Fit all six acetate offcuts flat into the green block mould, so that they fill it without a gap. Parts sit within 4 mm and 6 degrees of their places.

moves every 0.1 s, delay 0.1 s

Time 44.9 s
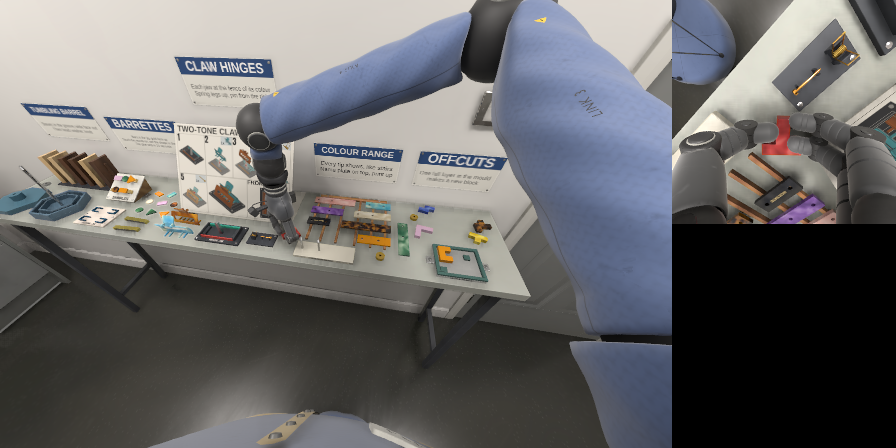C544 R458628373498600503445497584010t500482658i515515660m485515660e559502355

R499491499
hold
hold
hold
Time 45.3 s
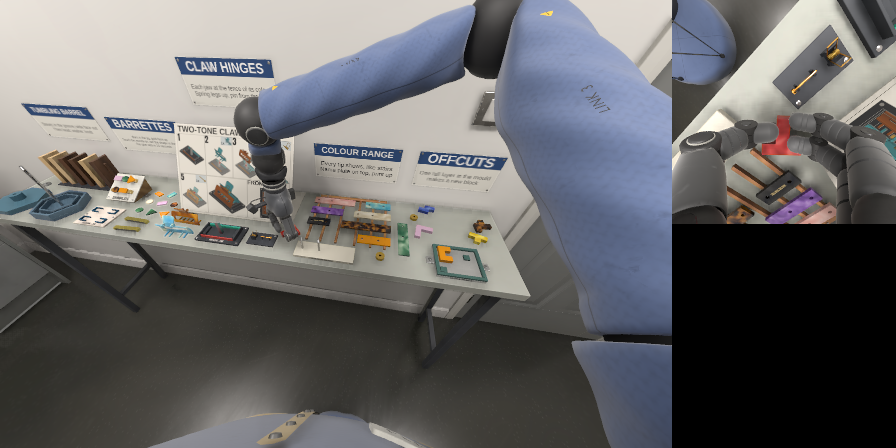C544 R458625373498600503445497584010t500482659i515515660m485515660e560501354

R499494499
R499488499
R500483499
R500481499
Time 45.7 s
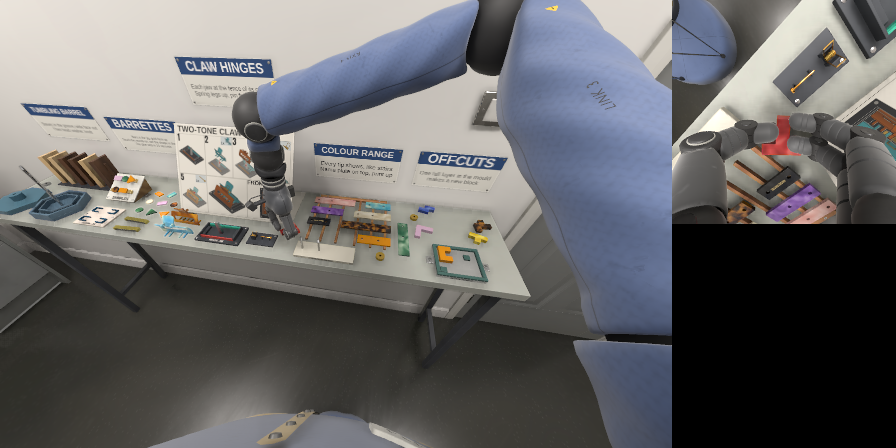C544 R458622373498600503445497584010t500482659i515515660m485515660e560499354

R502483498500497500500e504489495
R506486498500493500500e508488495
R515488496499486500500e516490495
R525488494499478499500e525487493
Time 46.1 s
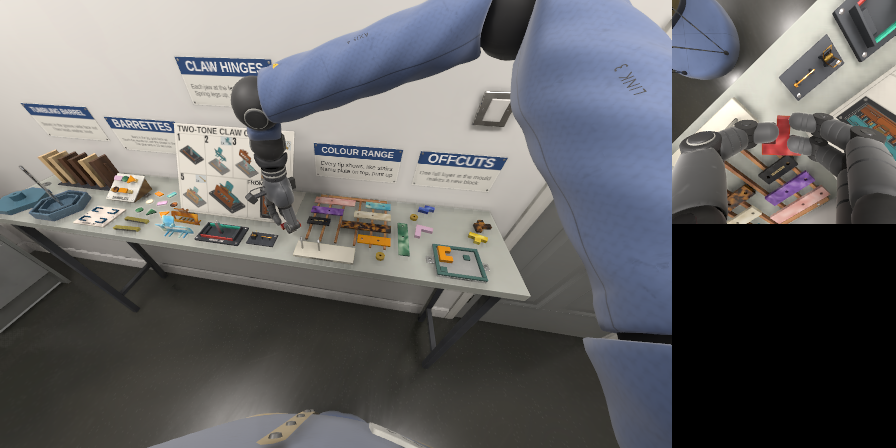C544 R462615372498600502436497577010t500482659i515515660m485515660e565493351

R535489492500470499500e534483489
R542489491500464500500t500503499i500498499e540481486
R546490490500460499500i500497499e543482484
R547491489500459499500m500497499e542484483
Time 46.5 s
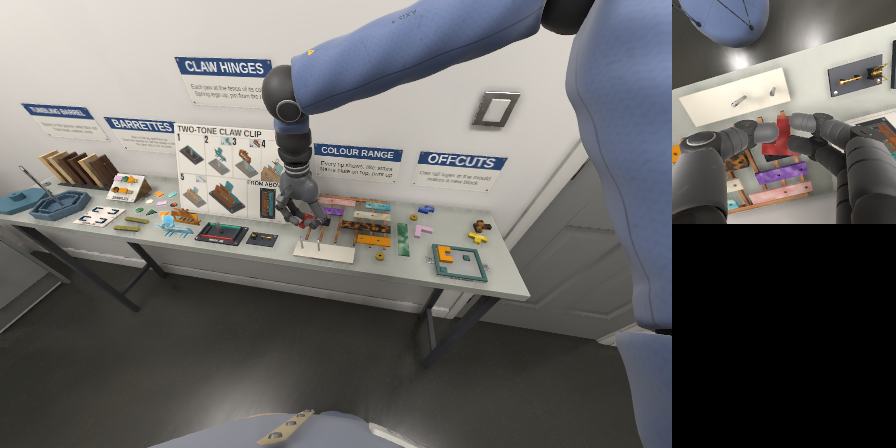C544 R477611369497600502409496542010t500482659i515515660m485515660e576486346

R547493489499459499500e541485481
R547494490499458499500e540485480
R547495490499458499500e538487479
R547495490500458499500e537488478
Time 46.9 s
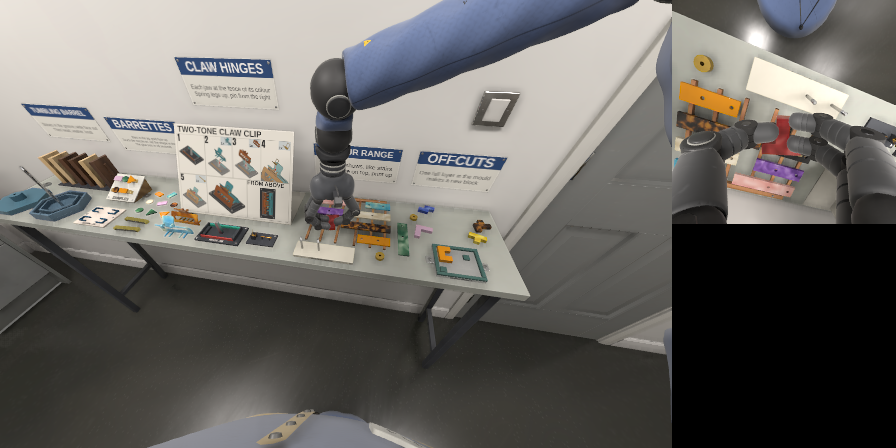C544 R500608364496600500404496471010t500482659i515515660m485515660e599477335

R547497489500458498500e535490478
R547497489500458498500e534490477
R547499489499458499500e534492476
R547500490500458499500e533493476
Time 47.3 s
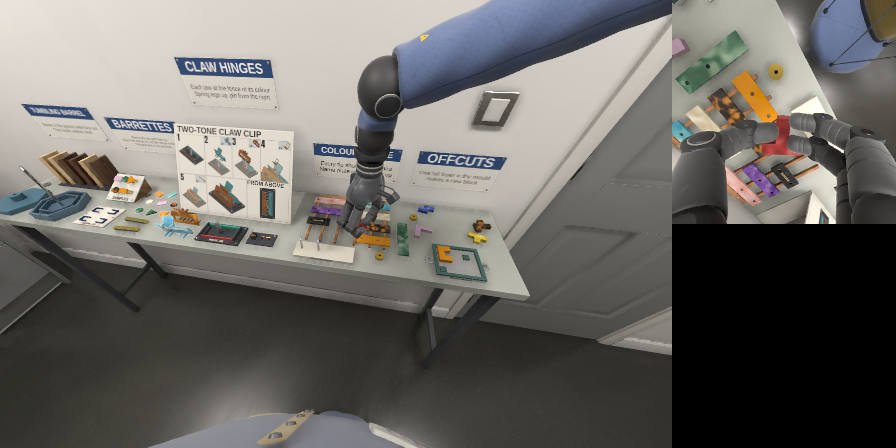C544 R522608359497600498440497420010t500482659i515515660m485515660e615472324

R546502490500459498500e532495477
R545503489500460498500e529497477
R544504490500460498500e529498477
R544504490500460499500e529499476
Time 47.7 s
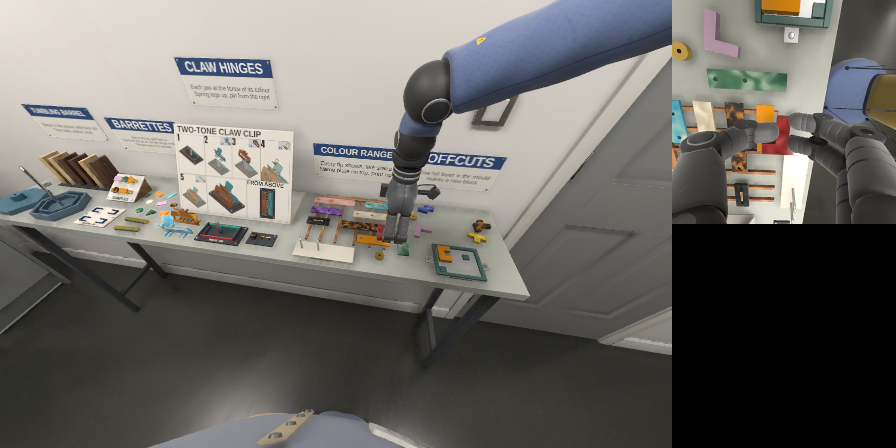C544 R540609356499600498490498400010t500482659i515515660m485515660e625471316

R544505490500461499500e528501477
R544506490500461498500e528503477
R543507490500462498500e527505477
R542507490500462499500e527505475
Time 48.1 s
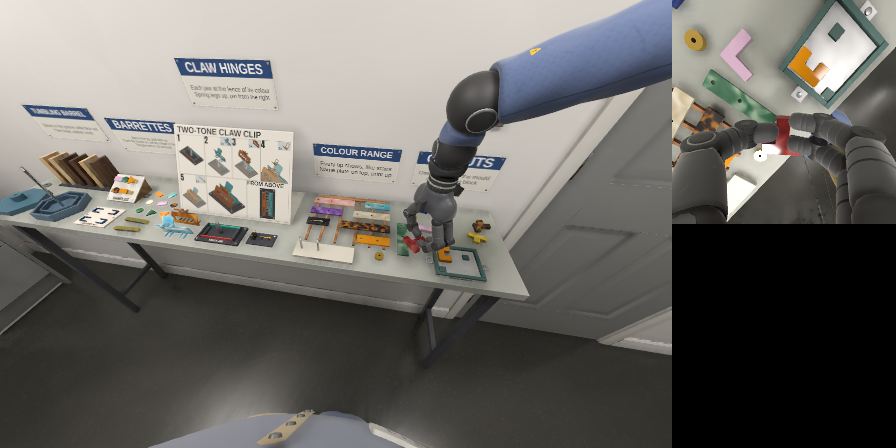C544 R562613351501600498554498416010t500482659i515515660m485515660e641471302

R542507490500462499500
R542508490500462498500
R539509491500465498500
R533510492499470499500e533528482
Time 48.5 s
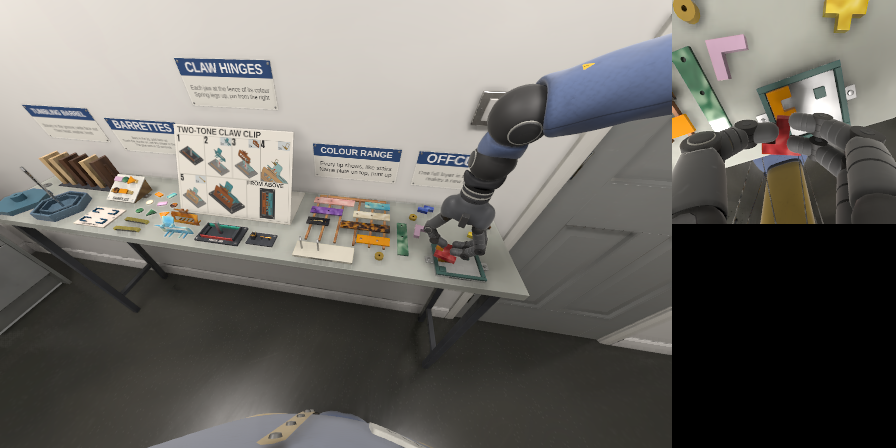C544 R580617347502600499591498458010t500482659i515515660m485515660e653475291

R524511493500477499500e535539487
R516512495500485499500e528538494
R507509498500493499500e516528500
R501504499500497499500i500498499m500498499e508515501
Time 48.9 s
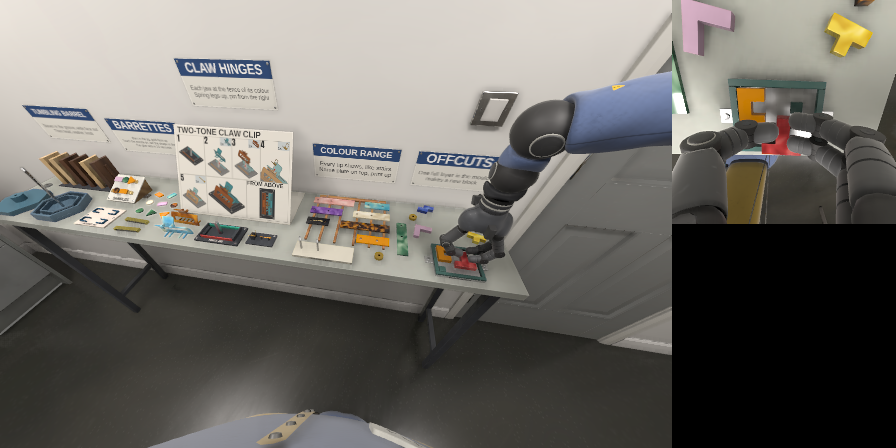C544 R588623345502600500598498482010t500482659i515515660m485515660e664489288

hold
hold
hold
hold
hold
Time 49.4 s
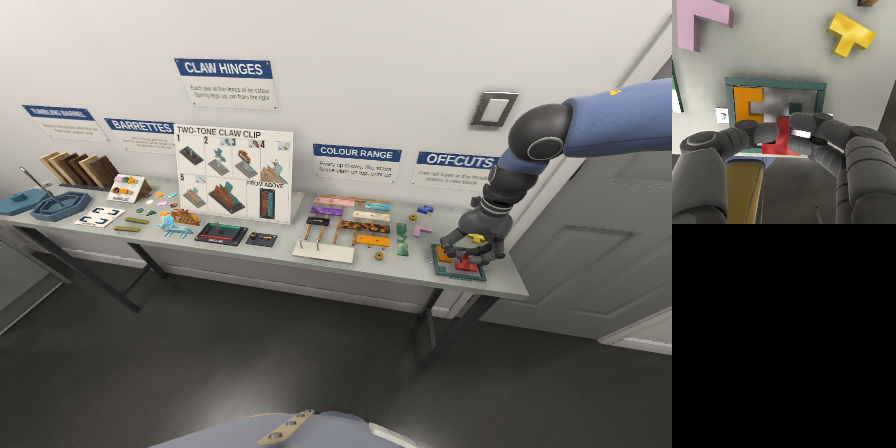C544 R588623345502600500598498482010t500482659i515515660m485515660e665490288

R498498500
hold
R498498499
hold
hold
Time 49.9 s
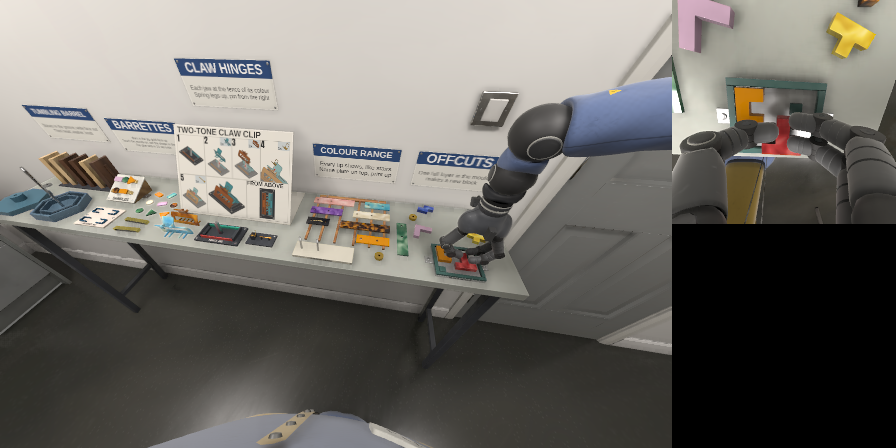C544 R588623345502600500598498482010t500482659i515515660m485515660e665490288

R498499498500499500500e505508498
R497500496499499501500e507513499
R498501497499499501500e508515499
R499501499e507514500
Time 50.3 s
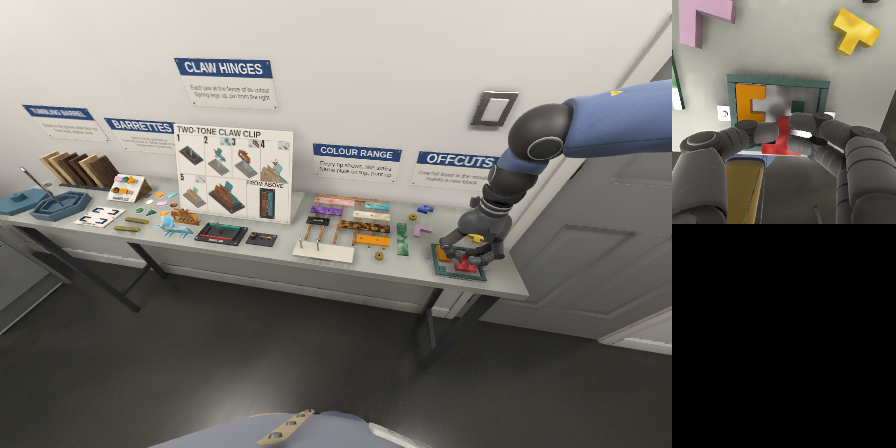C544 R588623345502600499599498483010t500482659i515515660m485515660e666492288

R499503499e504511501
R499504499e501507502
R499503499e502505500
R499501499e501504500
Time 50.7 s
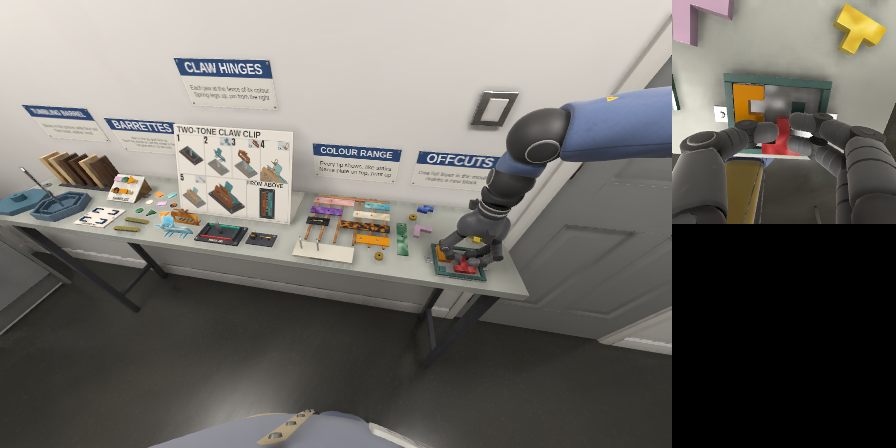C544 R588625344502600499599498484010t500482659i515515660m485515660e667496289

R499500499e501504500
Re502504499
hold
hold
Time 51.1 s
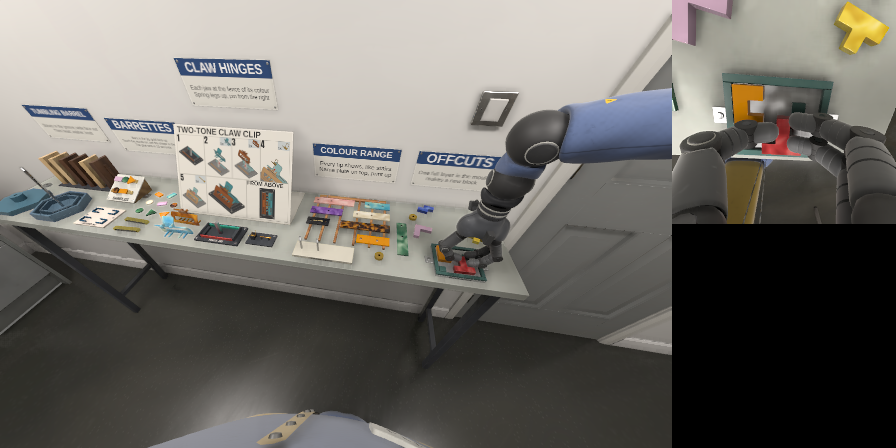C544 R588625344501600499599498484010t500482659i515515660m485515660e667496289

Rt500501499i500499500m500499500
Rt500501500i500499500m500499500
Rt500498500i500502500m500502500
Rt500497500i500503500m500503500
